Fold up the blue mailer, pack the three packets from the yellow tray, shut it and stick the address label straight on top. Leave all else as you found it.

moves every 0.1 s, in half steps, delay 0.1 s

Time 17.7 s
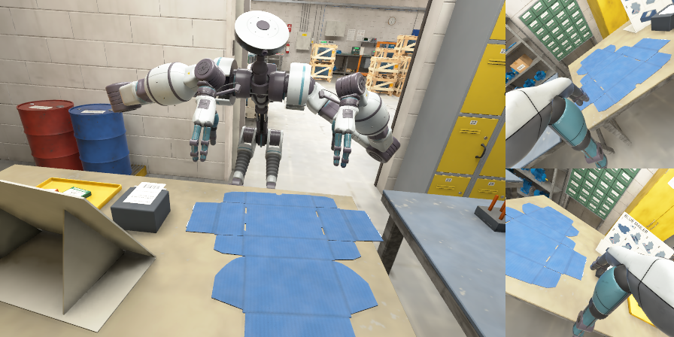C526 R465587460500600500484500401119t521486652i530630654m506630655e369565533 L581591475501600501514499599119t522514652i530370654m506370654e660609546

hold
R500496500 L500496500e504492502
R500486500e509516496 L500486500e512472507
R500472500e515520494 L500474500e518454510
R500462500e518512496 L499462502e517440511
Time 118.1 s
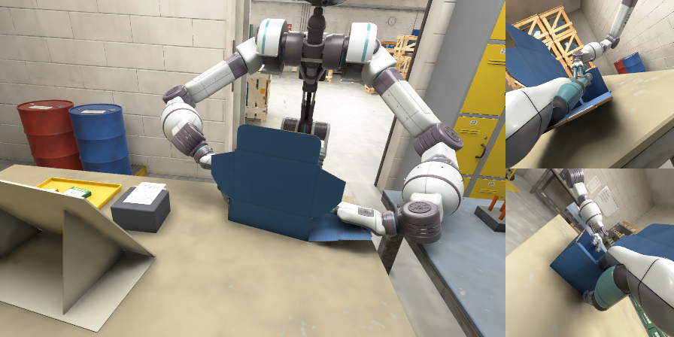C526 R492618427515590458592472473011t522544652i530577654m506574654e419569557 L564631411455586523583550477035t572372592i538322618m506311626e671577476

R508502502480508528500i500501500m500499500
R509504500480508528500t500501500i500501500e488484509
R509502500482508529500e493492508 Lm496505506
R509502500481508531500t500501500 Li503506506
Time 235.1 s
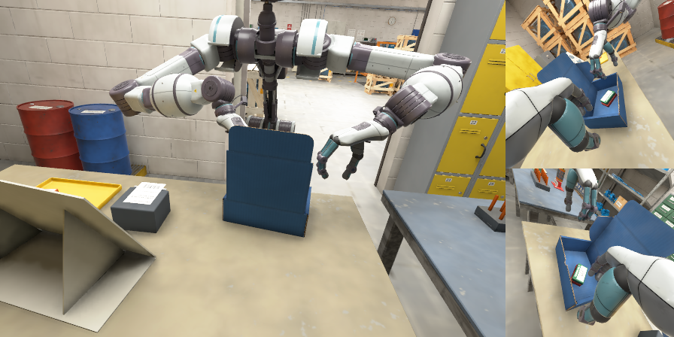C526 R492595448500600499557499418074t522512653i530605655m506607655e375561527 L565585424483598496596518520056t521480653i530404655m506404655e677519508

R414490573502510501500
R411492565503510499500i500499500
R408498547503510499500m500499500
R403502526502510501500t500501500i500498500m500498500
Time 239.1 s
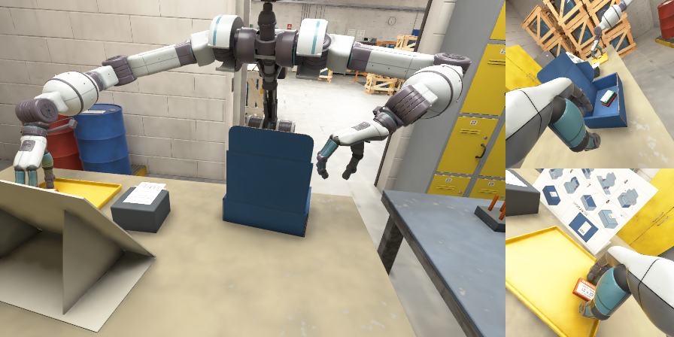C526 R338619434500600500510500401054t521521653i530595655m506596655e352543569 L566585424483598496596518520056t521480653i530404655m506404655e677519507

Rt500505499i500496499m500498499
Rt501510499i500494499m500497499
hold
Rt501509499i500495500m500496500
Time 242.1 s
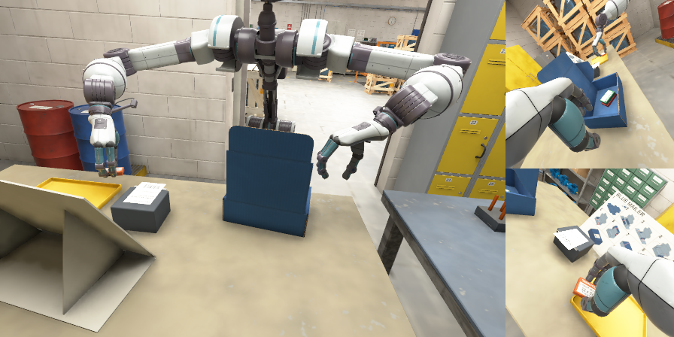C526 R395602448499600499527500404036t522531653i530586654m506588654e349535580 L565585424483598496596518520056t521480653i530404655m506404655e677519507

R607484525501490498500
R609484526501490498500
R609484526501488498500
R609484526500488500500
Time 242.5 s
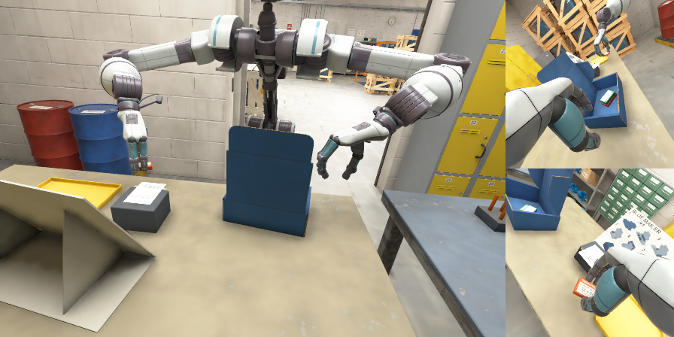C526 R417599454500600499534500406036t522531653i530586654m506588654e350538576 L566585424483598496596518520056t521480653i530404655m506404655e677519507

R607484525500490500500e508518465
R610484524501490498500e510518457
R607484525501490498500
R607484525501490498500
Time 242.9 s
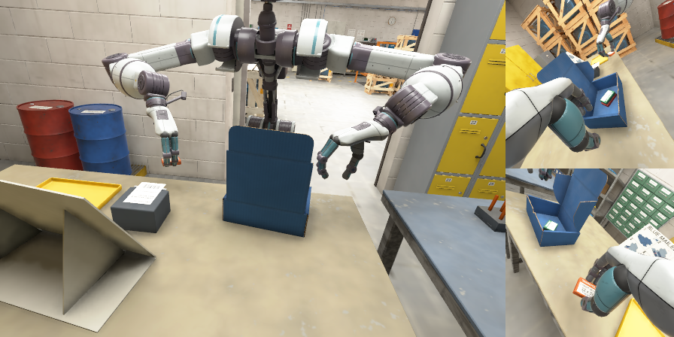C526 R440596459500600499541499409036t522531653i530586654m506588654e352542569 L566585424483598496596518520056t521480653i530404655m506404655e677519507

R607484525502490501500
R608484523502488501500
R608486519500488500500e529534427
R604488510501490498500e533534420
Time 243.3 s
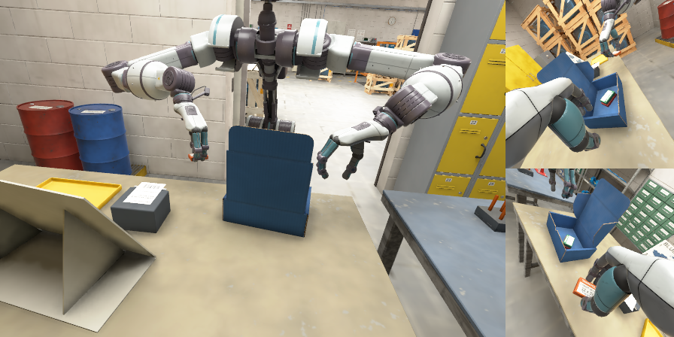C526 R462593464500600500548500412036t522531653i530586654m506587654e357550555 L565585424483598496596517520056t521480653i530404655m506404655e677519507

R597492482501490498500t501510498m500497500e544536408
R590498456501490498500e554536397
R586504435500490500500e561532394
R582508426500490500500e566528397
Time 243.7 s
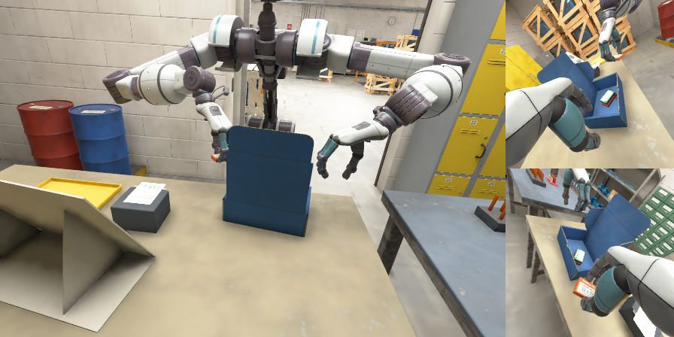C526 R481592457500600500554500416036t522531653i530586654m506587654e368557535 L565585424483598496596517520056t521480653i530404655m506404655e677519507

R582506422498490499500e569522403
R582506422498490499500
R581506424498490499500
R579508423498490499500
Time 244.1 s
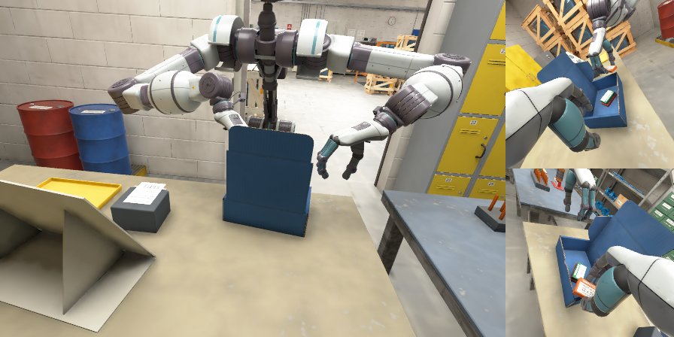C526 R498594442500600501560501420036t522531653i530586654m506587654e383561516 L566585424483598496596517520056t521480653i530404655m506404655e677519507

R575514427498490499500
R567524437498492499500e563508444
R547548457
R522568476498498499500
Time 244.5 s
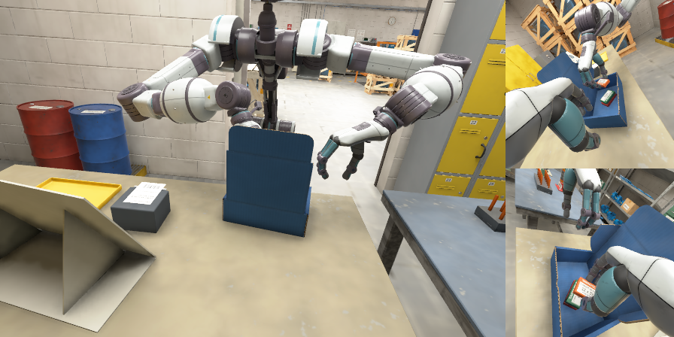C526 R512599429500600501564501423036t522531653i530586654m506587654e397563504 L566585424483598496596517520056t521480653i530404655m506404655e677519507

R506572494
R498556499
R497532501
R497514501498500499500
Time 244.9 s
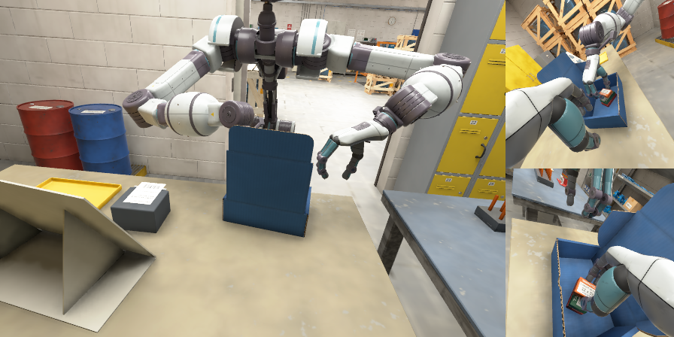C526 R513610428500600501564501423036t522531653i530586654m506587654e399569506 L565585424483598496596517520056t521480653i530404655m506404655e677519507

hold
R500500500
Rt502513497i499491498m500496499 L497494501500498500500t500499500i500502500m500501500
Rt503524493i499485496m500493498 L486460497500486500500t500496500
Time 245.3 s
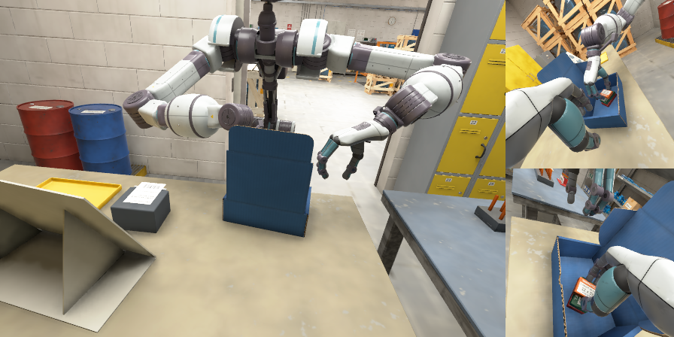C526 R513611428500600500565500424035t522531653i530586654m506587654e398569507 L565585424483598496596518521056t521480653i530404655m506404655e677519508

Rt504528491i499482495m500491497 L473422494500474500500t500498500i500501500m500501500
Rt503524493i500483496m500492498 L461404492499466502500t500498500i500501500m500501500
R499500502499500502500t502518495i500487497m500494498 L452408492499464502500t500494499i500505499m500503499
Rt500506499i500495499m500498500 L441420488499464502500t500498500i500503500m500503500
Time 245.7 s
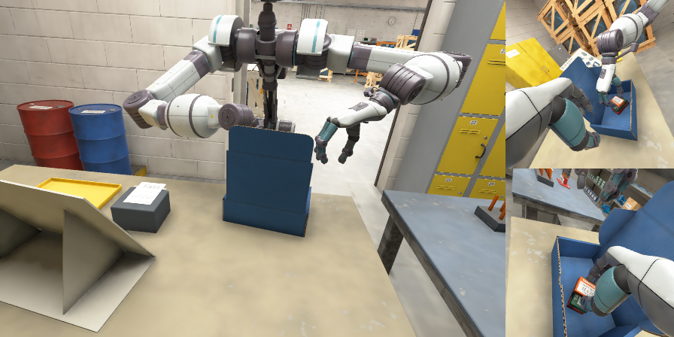C526 R513611428500600500564500424034t523532653i529587654m505587654e398569507 L558568422484598493590518541050t522476653i530407654m506406654e677516507

Rt499500500i499500500m500501500 L429428484499466502500t500496500i500503500m500502500
Rt499500500i500501500 L421436482499466502500t500501501i500500501
Rt500501500i500499500 L415438480497466501500t500499500i500502500m500503500
Rt500501500i500499500 L412440481497464501500t500496500i500503500m500502500e437530411
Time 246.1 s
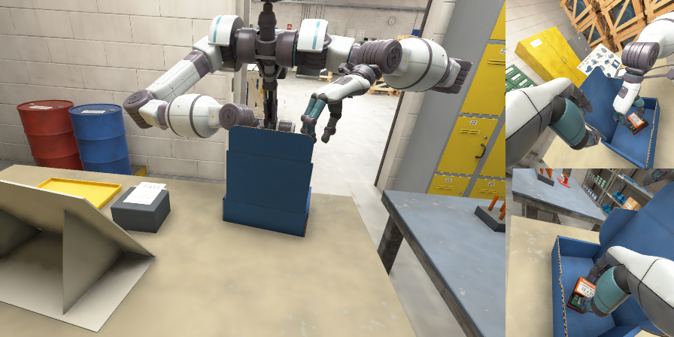C526 R513611428500600500565500424038t522530653i529588654m505588655e399569507 L543554418486598488577518561046t522474653i530409655m506408654e669522494

R500492500t500499500i500501500m500502500 L412438481497464501500t500499500i500502500m500501500e425524404
R496456503499498497500t500498500i500504500m500504500 L412438481499464502500t500499500i500502500m500502500
R490420506499496497500t500500499i500502500m500501500e480460491 L412440481500466500500t500496500i500503500
R471422519499486493500t500496500i500503500m500503500e458458509 L414444482498466499500t500499500i500501500m500501500
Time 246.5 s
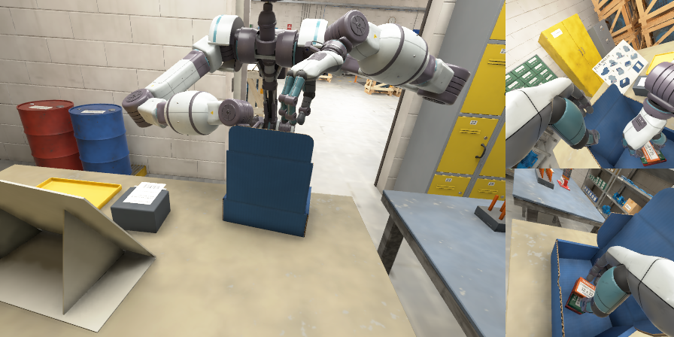C526 R512603428501600499565499424042t522529653i529591654m505591655e397565506 L525541413488598485559519579040t522472653i530412655m506411654e653527474

R454446529498476487500t500497500i501501500m501500500e439468537 L414448482498466499500t500498500i500502500m500503500
R439468537495470484500t499494500i501503500m500503500 L416464483498464499500t500497500i500503500m500501500
R435478539491468479500t499497500i500501500m500501500 L417486484498464499500t500491499i500506499m500503500
R439490540488468475500t499495500i500503500m500503500 L426520484498466499500t499498500i500502500
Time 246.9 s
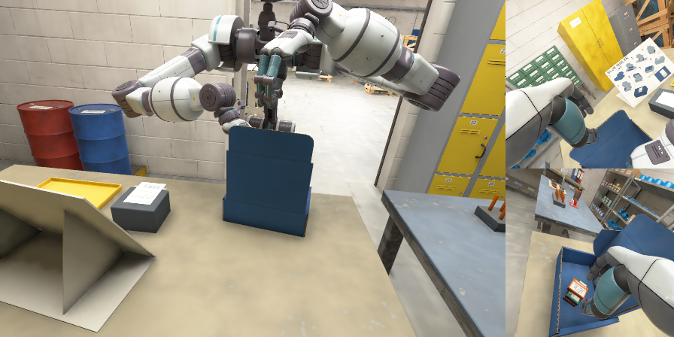C526 R502593435511599496578489439049t522524653i530593655m506593655e383560516 L509533409491598481537521591032t522467653i530416654m506413654e630527456

R446504536487470474500t500498500i500501500m500501500 L441542488499470497500t500498500i500502500
R451514530486474472500t500496500i500503500m500504500 L465538492499480497500t500503500i500498500m500502500
R455522528484478471500t500499500i500501500m500501500 L488518498i500499500
R458526527483480468500t500496500i500504500m500504500
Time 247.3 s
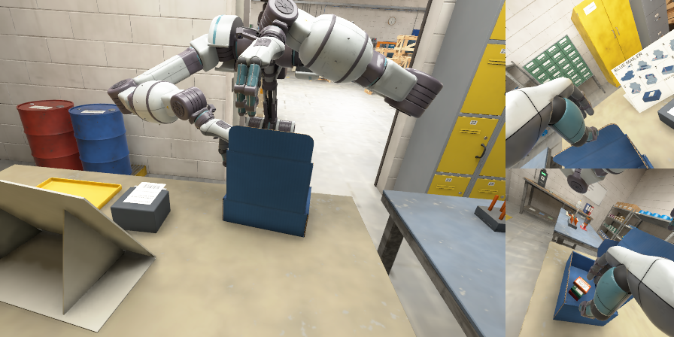C526 R492595441531595490584468457055t521521653i530595654m506596655e373564534 L500539406495598480523521595031t522467653i530416654m506416654e618531450

R460526523483480468500t500498500i500501500m500501500
R459528521482482467500t500496500i500504500m500504500
R462528520483484465500t500499500i500501500m500501500
R465532517485484469500t500497500i500503500m500503500
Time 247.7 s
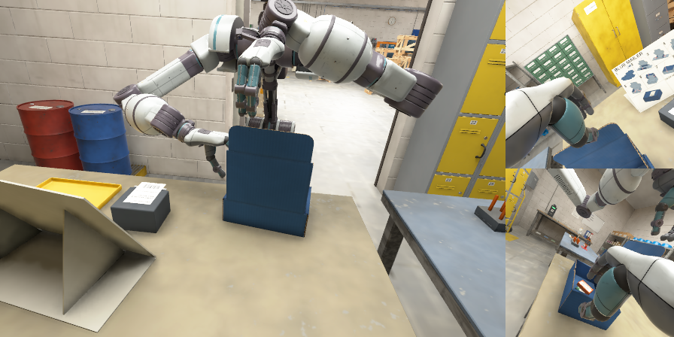C526 R485599446553583484579445473061t521517653i530599654m506599655e372575550 L501539407495598480523521595032t522468653i530416654m506416654e618531450

R472532514489486474500
R484534509494490483500i500502500
R493538505496496491500e516526516
R497542501
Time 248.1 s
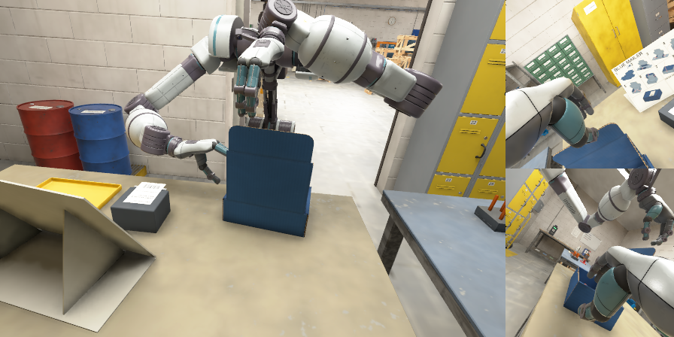C526 R482605448565574484572433483065t521516653i530600654m506601655e377584557 L501539407495598480523521595032t522468653i530416654m506416654e618531450

R500540500
R502526501
hold
hold
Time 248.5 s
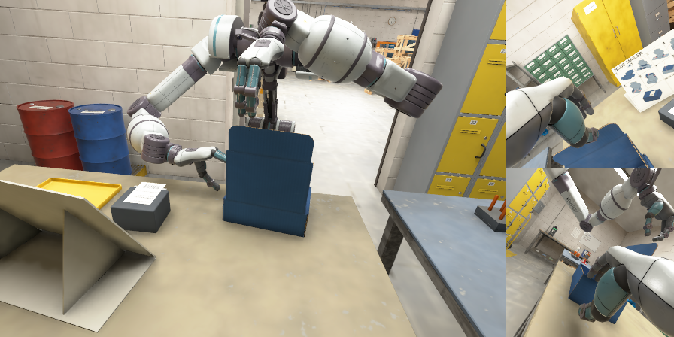C526 R482610448566573483571432483066t521516653i530601654m505604655e378586558 L501539407495598480524521595032t522468653i530416654m506416654e618531450

Rm500496500
hold
Rm501495499
hold
Rm501494499 L499500497
Rm500494500
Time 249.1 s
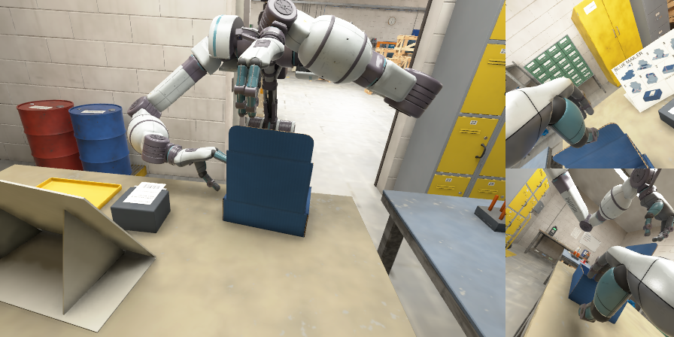C526 R482610448566573483571432483066t521515653i530601654m506603654e378586558 L501539407495598480524521595032t522468653i530416654m506416654e618531450

Rm500493500
hold
hold
Rm501493500 L503514499e507500504
L504528500t500497500i500503500m500504500e512508507
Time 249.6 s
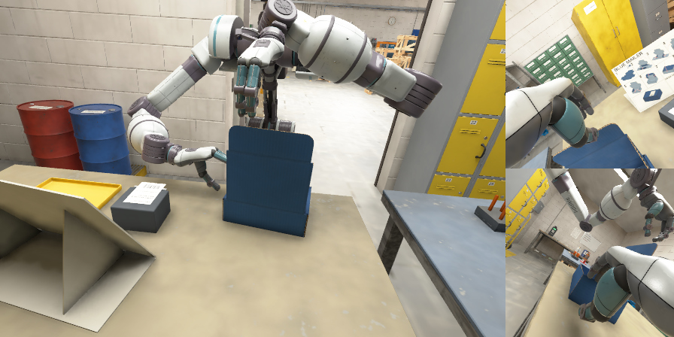C526 R482610448566573483571432483066t521515653i530601654m506603654e378586558 L501539407495598480524521595032t522468653i530416654m506416654e618531450

Rm501492500 L507538499t500496500i500504500e518514510
L505538498499500502500i500504500m500504500
L505536498t500497500i500504500m500504500
Rm500492499 L504536500t500497500i500504500m500504500
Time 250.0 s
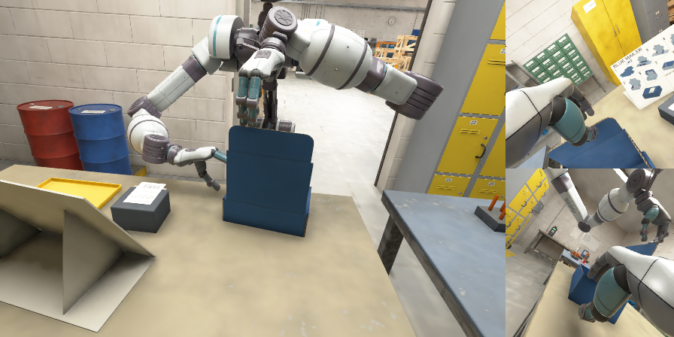C526 R482609448566573483571432483066t521515653i530601654m506602655e378586558 L502546407495598479523522595024t522464653i530420654m506420654e621534452

Rm500492499 L503522499t500497500
Lt500499500m500501500
Rm500492499 Lt500492498i500505498m500503499
Lt499499500i500502500m500502500
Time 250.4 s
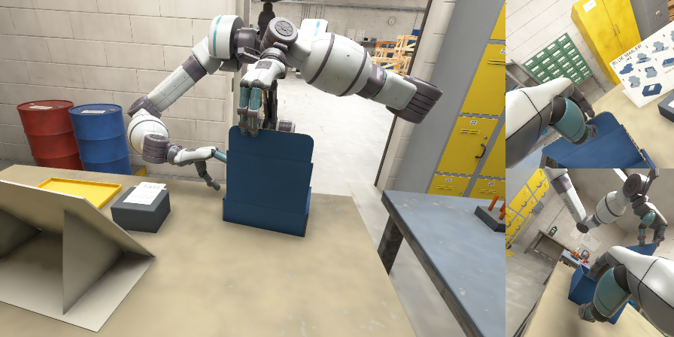C526 R482609448566573483571432483066t521515653i530601654m506602655e378586558 L502550407495598479523522595018t522461653i530424654m506424654e622535453

R500508500 Lt499498501i500503501m500504501
Rm501491498 Lt500500501i500501501m500503501
Lt500497500i500504500m500505500
Lt500495500i500506500m500506500
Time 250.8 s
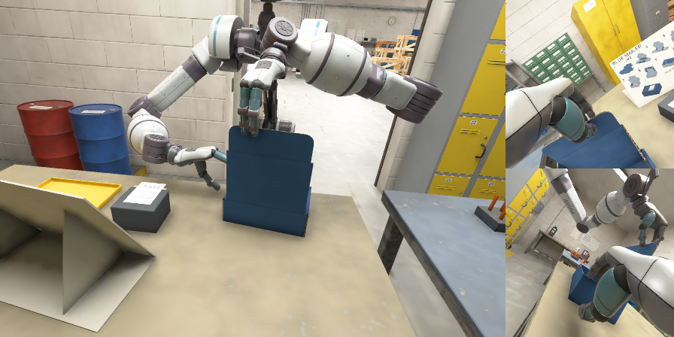C526 R482609448566573483571432483066t521515653i530601654m506602655e379586558 L502550407495598479523522595011t521458653i530427655m506428655e622535453

Lm500505500
Lt500496500i500506500m500505500
Lt500495500m500501500
Rm500490499 Lt501489497i500507497m500504498
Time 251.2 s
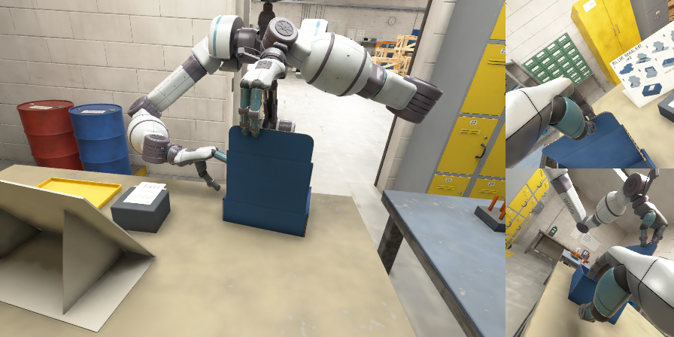C526 R482610448566573483571432483066t521515653i530601654m506602654e379586558 L502550407495598479523522595001t521455653i530433655m506433655e622535453

Lt503478491i499514493m500507495
Lt504469486i499520490m501511494
hold
L502500501497500501500t504470487i500520491m501511495
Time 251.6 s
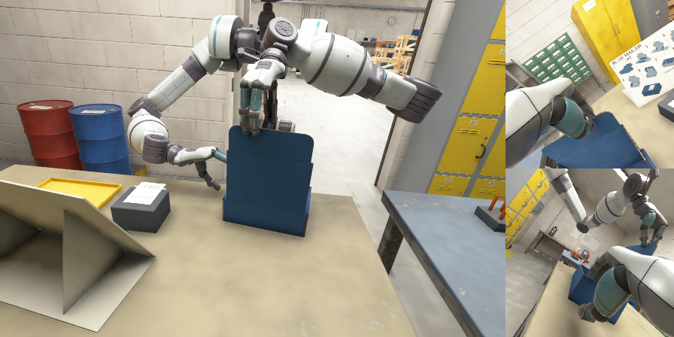C526 R482609448566573483571432483065t521515653i530601654m506602654e378586558 L502550407495598479523521595000t521452653i529434654m506434654e622535453

L505504519485498503500
L510508535471498507500
L510514540463500509500
L509520530460500510500e535530528
